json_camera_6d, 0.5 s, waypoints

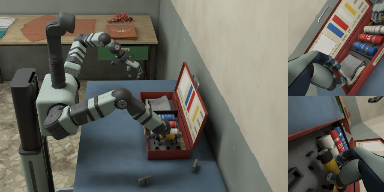R 108 211 1757, 23 73 64, -9 -64 77, 21, tips 12 21 104, 18 54 105, 3 55 105, -10 54 102. L -54 -107 1931, 6 86 51, -99 1 11, 23, tips 13 -21 104, 18 -57 105, 3 -57 105, -11 -57 103. Base. Camera 1132, 3 -86 -52
{"right": {"position": [0.108, 0.211, 1.757], "rotation": [-0.968, 0.239, 0.080, -0.094, -0.635, 0.767], "gripper": 0.021, "thumb": [0.012, 0.021, 0.104], "index": [0.018, 0.054, 0.105], "middle": [0.003, 0.055, 0.105], "ring": [-0.010, 0.054, 0.102]}, "left": {"position": [-0.054, -0.107, 1.931], "rotation": [-0.094, 0.511, -0.855, -0.993, 0.007, 0.114], "gripper": 0.023, "thumb": [0.013, -0.021, 0.104], "index": [0.018, -0.057, 0.105], "middle": [0.003, -0.057, 0.105], "ring": [-0.011, -0.057, 0.103]}, "base": [0.000, 0.000, 0.000]}

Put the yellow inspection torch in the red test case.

{"right": {"position": [0.108, 0.215, 1.759], "rotation": [-0.967, 0.247, 0.064, -0.111, -0.634, 0.766], "gripper": 0.006, "thumb": [0.012, 0.045, 0.096], "index": [0.017, 0.041, 0.101], "middle": [0.004, 0.046, 0.102], "ring": [-0.010, 0.050, 0.100]}, "left": {"position": [-0.054, -0.107, 1.931], "rotation": [-0.094, 0.511, -0.854, -0.993, 0.007, 0.114], "gripper": 0.023, "thumb": [0.013, -0.022, 0.104], "index": [0.018, -0.057, 0.105], "middle": [0.003, -0.057, 0.105], "ring": [-0.011, -0.058, 0.103]}, "base": [0.000, 0.000, 0.000]}
